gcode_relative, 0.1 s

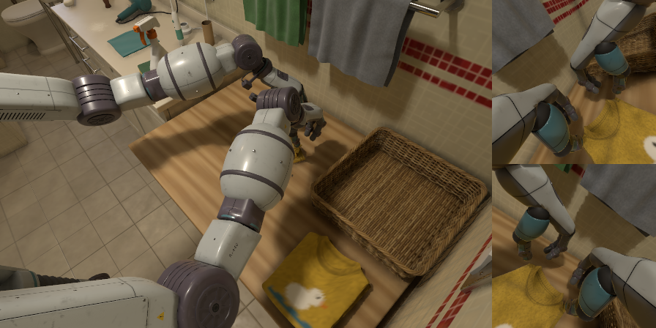R 863 -40 91, 4 -1 -100, 100 5 4, 32, tips 21 31 153, 30 84 154, 6 84 155. L 895 81 88, 3 -1 -100, -80 60 -3, 32, tips 22 -32 153, 30 -84 155, 6 -85 154. Base. Camera 404 -467 771, 30 53 -79, 82 -57 -7

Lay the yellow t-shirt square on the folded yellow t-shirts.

T1 G91 G1 X-1.2 Y0.7 Z0.6 A0.0 B0.0 C0.0 S32.6
T2 G91 G1 X-0.9 Y-0.3 Z-0.3 A0.0 B0.0 C0.0 S32.4
